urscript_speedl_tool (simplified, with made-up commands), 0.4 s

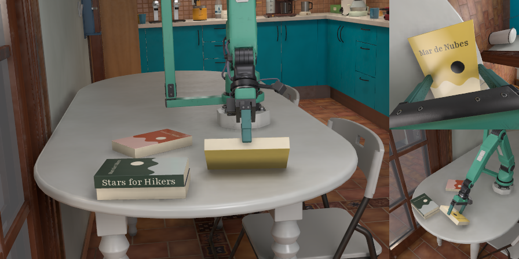R 106 349 1262, -4 85 -53, -6 -53 -85, 107. Camera 420, -1 24 97, 100 4 0

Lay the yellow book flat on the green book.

speedl(in_tool([0.002, -0.033, -0.044, -0.71, 0.00, -0.01]), a=5)
rq_move(18)
